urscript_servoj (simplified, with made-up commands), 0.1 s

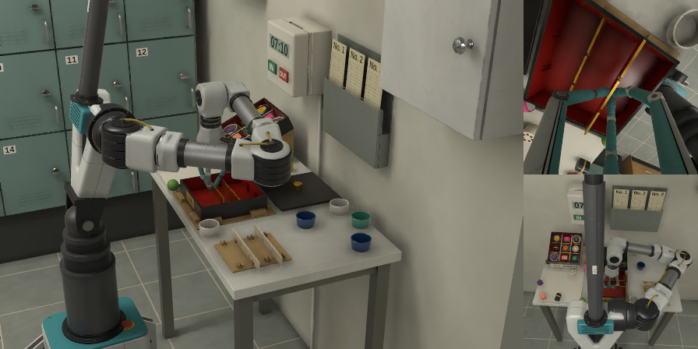R joints 98 42 -77 129 -87 97 90, 382 -70 64, 1 6 -100, -100 5 0, 0, tips 0 -8 198, 4 3 198, -4 3 199. Torso joints 189. Base. Camera -357 -1931 1047, 40 81 -43, 90 -44 0
servoj([1.7124, 0.7291, -1.3462, 2.2485, -1.5116, 1.6847, 1.5691])
rq_move(255)
set_thumb([0.000, -0.008, 0.198])
set_index([0.004, 0.003, 0.198])
set_middle([-0.004, 0.003, 0.199])
set_torso([0.189])
set_base([0.000, 0.000, 0.0000])

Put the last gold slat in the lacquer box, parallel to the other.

servoj([1.7168, 0.6888, -1.3733, 2.2326, -1.5255, 1.7134, 1.5929])
rq_move(204)
set_thumb([0.000, 0.015, 0.189])
set_index([-0.025, -0.015, 0.182])
set_middle([0.024, -0.014, 0.182])
set_base([0.000, 0.000, -0.0001])
